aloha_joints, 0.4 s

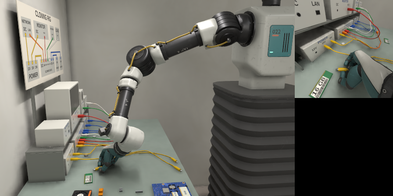R joints -45 66 75 -144 71 6, 14 -664 -2, 11 -50 -86, -98 -20 0, 10, tips 18 29 106, 18 65 108, 6 43 74, -10 40 66, -22 40 59. Torso joints 444. Base. Camera 879 -542 470, -97 8 -21, 8 100 0
[-0.782, 1.156, 1.316, -2.513, 1.239, 0.096, 0.11, 0.018, 0.029, 0.106, 0.018, 0.065, 0.108, 0.006, 0.043, 0.074, -0.010, 0.040, 0.066, -0.022, 0.040, 0.059, 0.444, 0.000, 0.000, 0.000]

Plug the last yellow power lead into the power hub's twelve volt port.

[-0.796, 1.157, 1.334, -2.527, 1.232, 0.102, 0.11, 0.018, 0.028, 0.107, 0.017, 0.065, 0.108, 0.006, 0.043, 0.075, -0.010, 0.040, 0.066, -0.022, 0.039, 0.060, 0.444, 0.000, 0.000, 0.000]
